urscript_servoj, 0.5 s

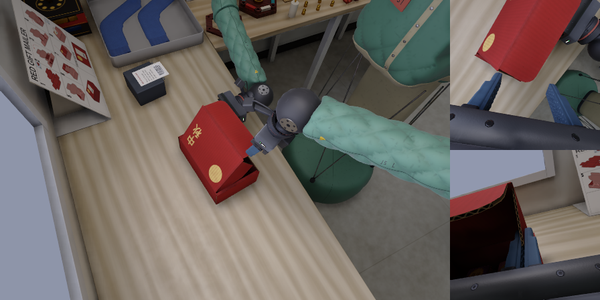R joints 65 40 -99 117 -31 -82 104, 782 -85 907, 100 1 -1, 1 -100 -3, 2. L joints 107 46 -111 113 101 -60 -4, 728 119 1030, 7 -30 -95, -92 -38 5, 70. Torso joints 681. Base. Camera 1031 410 1694, -28 -41 -87, -87 49 5
servoj([1.1305, 0.6950, -1.7225, 2.0391, -0.5445, -1.4254, 1.8224]) # right
rq_move(250) # right
servoj([1.8664, 0.7994, -1.9322, 1.9782, 1.7678, -1.0459, -0.0729]) # left
rq_move(92) # left
set_torso([0.681])
set_base([0.000, 0.000, 0.0000])

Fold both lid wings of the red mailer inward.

servoj([1.1306, 0.6937, -1.7230, 2.0396, -0.5456, -1.4312, 1.8189]) # right
rq_move(255) # right
servoj([1.7975, 0.5113, -1.9105, 1.6261, 2.0633, -1.4167, -0.4560]) # left
rq_move(57) # left
